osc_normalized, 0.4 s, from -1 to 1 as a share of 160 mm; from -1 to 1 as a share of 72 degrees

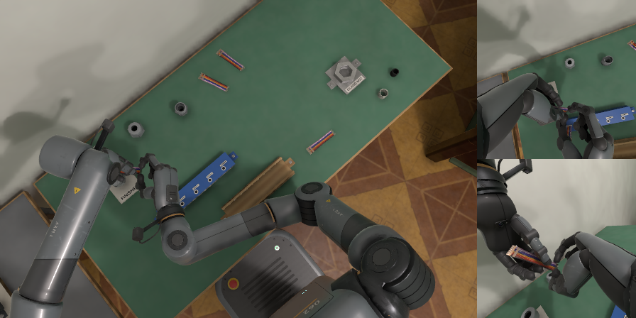R 578 52 171, 79 29 -54, 48 -84 25, 6, tips 17 29 108, 25 58 109, 6 45 63, -13 42 57. L 590 72 195, -54 -29 -79, -75 -26 61, 4, tips 17 -37 124, 24 -58 125, 6 -57 125, -14 -58 121. Camera 317 -59 1057, 14 -11 -98, -62 -78 -1

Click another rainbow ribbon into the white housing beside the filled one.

[0.000, 0.000, 0.000, 0.000, 0.000, 0.000, 1.00, 0.000, 0.000, 0.000, 0.000, 0.000, 0.000, 0.000, 0.000, 0.000, 0.000, 0.000, 0.000, 0.000, 0.000, 0.000, 0.000, 0.000, 0.000, 1.00, 0.011, -0.085, -0.031, -0.007, 0.046, -0.014, 0.000, 0.023, -0.009, 0.009, 0.042, 0.001]
